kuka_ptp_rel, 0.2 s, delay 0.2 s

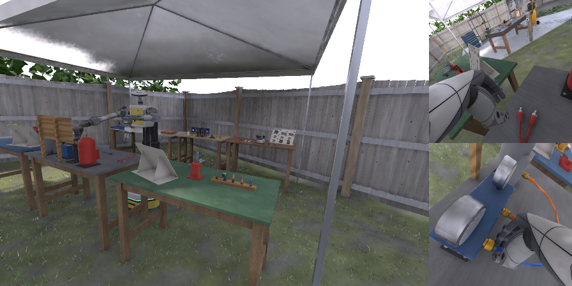R joints 53 45 -51 62 -125 85 -63, 701 -307 71, 8 40 -91, -2 -91 -40, 14, tips 16 33 134, 25 63 136, 7 64 135, -12 46 60. L joints 62 64 -64 124 -133 104 -49, 538 269 223, 17 -10 -98, -50 -86 0, 28, tips 15 -29 134, 25 -73 135, 7 -73 135, -11 -43 71. Torso joints 835. Base. Camera 1855 1883 586, -90 -40 -19, -41 91 4

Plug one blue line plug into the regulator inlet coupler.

R: PTP_REL {A1 -0.05, A2 2.69, A3 0.04, A4 4.45, A5 0.79, A6 1.83, A7 1.08}
R: GRIP(18.8)
R: SET_thumb({thumb_x -0.9, thumb_y -3.5, thumb_z 0.2})
R: SET_index({index_x 0.2, index_y 3.7, index_z 0.3})
R: SET_middle({middle_x 0.1, middle_y 3.6, middle_z 0.3})
L: PTP_REL {A1 0.01, A2 0.00, A3 0.01, A4 0.10, A5 0.00, A6 0.08, A7 0.07}
L: GRIP(28.1)
